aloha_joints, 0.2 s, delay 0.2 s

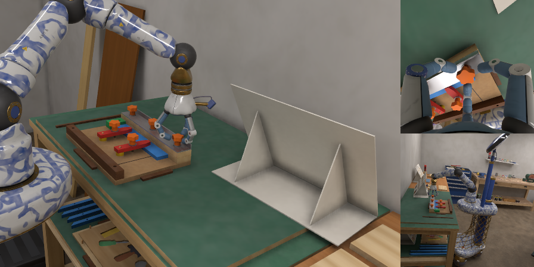R joints -37 50 -64 98 49 64 110, 541 -45 89, 1 0 -100, -88 -47 -1, 43, tips 0 -29 133, 26 14 133, -26 16 133. Torso joints 531. Base. Camera -126 -945 593, 59 71 -39, 79 -61 8
[-0.648, 0.871, -1.112, 1.707, 0.861, 1.126, 1.922, 0.30, 0.000, -0.029, 0.133, 0.026, 0.014, 0.133, -0.026, 0.016, 0.133, 0.531, 0.000, 0.000, 0.000]

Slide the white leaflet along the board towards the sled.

[-0.674, 0.840, -1.149, 1.694, 0.830, 1.167, 1.980, 0.30, 0.000, -0.029, 0.133, 0.026, 0.014, 0.133, -0.026, 0.015, 0.132, 0.531, 0.000, 0.000, 0.000]
